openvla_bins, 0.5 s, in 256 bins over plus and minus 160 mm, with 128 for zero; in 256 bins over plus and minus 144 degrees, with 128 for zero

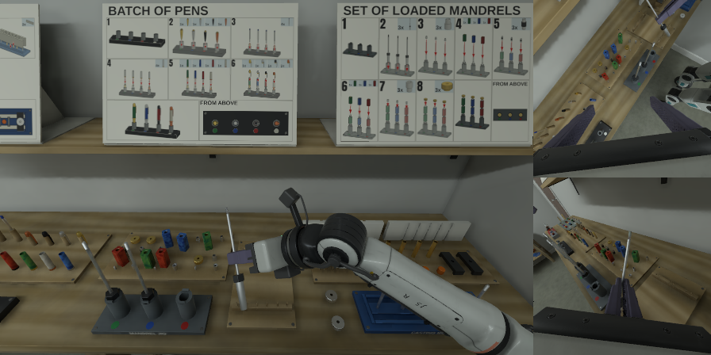R -67 174 511, -68 32 66, 70 2 71, 5. L -458 89 372, 26 69 68, 66 39 -64, 128. Base. Head 4 31. Camera 1366, 0 -86 -52

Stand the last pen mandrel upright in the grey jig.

65 111 82 150 110 132 0 128 128 128 128 128 128 255 128 128 128 128 128
